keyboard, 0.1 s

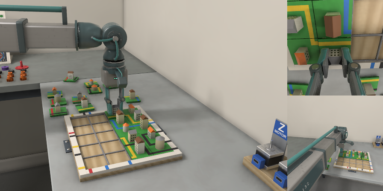R -82 365 779, 0 100 1, -93 0 -37, 20. Base. Camera 404, 1 38 93, 100 -2 0

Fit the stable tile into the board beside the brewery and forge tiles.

> f1 x20
